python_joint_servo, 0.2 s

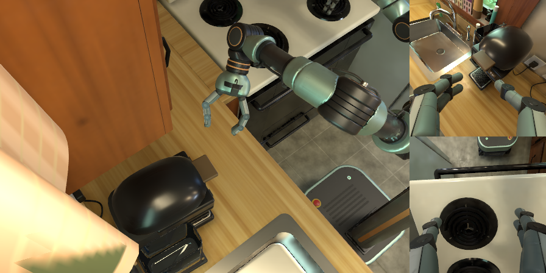R joints 58 0 58 0 -116 -90, 658 -236 90, 0 0 -100, 0 100 0, 126, tips 0 -75 146, 12 74 147, -12 74 147. L joints -16 140 92 -76 101 49, 384 595 348, -41 58 -70, 74 66 13, 57, tips 0 39 146, 12 -34 147, -12 -34 147. Torso joints 735. Camera 14 923 1268, 36 -26 -89, -59 -81 0
right.servo_j([1.007, -0.001, 1.013, -0.002, -2.018, -1.570])
right.gripper.move(0.126)
right.move_thumb(0.000, -0.075, 0.146)
right.move_index(0.012, 0.074, 0.147)
right.move_middle(-0.012, 0.074, 0.147)
left.servo_j([-0.283, 2.440, 1.604, -1.332, 1.755, 0.850])
left.gripper.move(0.057)
left.move_thumb(0.000, 0.039, 0.146)
left.move_index(0.012, -0.034, 0.147)
left.move_middle(-0.012, -0.034, 0.147)
torso.move(0.735)

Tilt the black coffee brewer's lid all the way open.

left.servo_j([-0.361, 2.415, 1.644, -1.462, 1.770, 1.375])
left.gripper.move(0.041)
left.move_thumb(0.000, 0.028, 0.144)
left.move_index(0.012, -0.023, 0.145)
left.move_middle(-0.012, -0.023, 0.145)
